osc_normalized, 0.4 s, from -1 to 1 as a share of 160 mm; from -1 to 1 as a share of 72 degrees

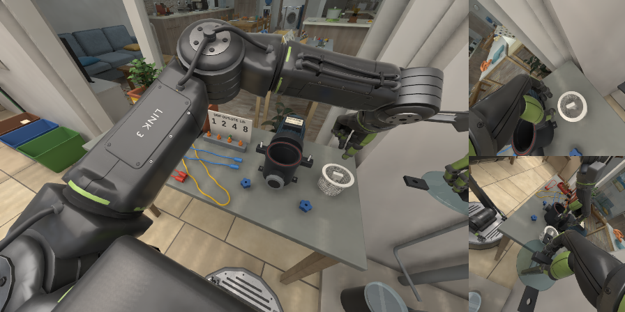R 465 -348 194, 0 -1 -100, 0 100 -1, 13, tips 14 31 124, 23 58 126, 6 60 126, -10 43 56, -22 42 51. L 511 -127 177, -1 0 -100, -100 -2 1, 24, tips 15 -28 125, 24 -66 126, 7 -67 125, -10 -40 66, -21 -39 59. Base. Head 24 46. Camera 96 29 482, 63 29 -72, 41 -91 0

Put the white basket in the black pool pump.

[0.001, 0.002, 0.001, 0.000, 0.000, 0.000, 1.00, 0.000, 0.000, 0.000, 0.000, 0.000, 0.000, 0.000, 0.000, 0.000, 0.000, 0.000, 0.000, 0.000, 0.000, 0.000, 0.006, -0.112, -0.327, 0.007, -0.001, 0.008, 0.51, 0.000, 0.000, 0.000, 0.000, 0.000, 0.000, 0.000, 0.000, 0.000, 0.000, 0.000, 0.000, 0.000, 0.000, 0.000, 0.000, 0.000, 0.000, 0.000, 0.000]
